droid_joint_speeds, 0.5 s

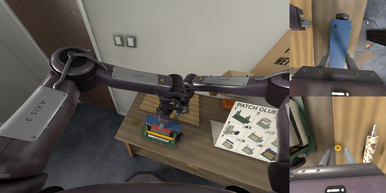R joints 103 37 -127 89 -61 11 -111, 523 -236 866, 0 0 -100, 95 -30 0, 44. L joints 106 -6 -108 88 -71 16 77, 408 -104 948, 0 0 -100, -95 30 0, 49. Torso joints 739. Base. Camera 137 -3 1450, 69 0 -73, 0 -100 0

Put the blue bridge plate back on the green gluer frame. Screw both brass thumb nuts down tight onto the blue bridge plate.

[0.00, 0.00, 0.00, 0.00, 0.00, 0.00, 0.00, 0.60, -0.05, -0.01, -0.03, -0.01, 0.03, -0.04, 0.00, 0.64, 0.000, 0.000, 0.000, 0.000]
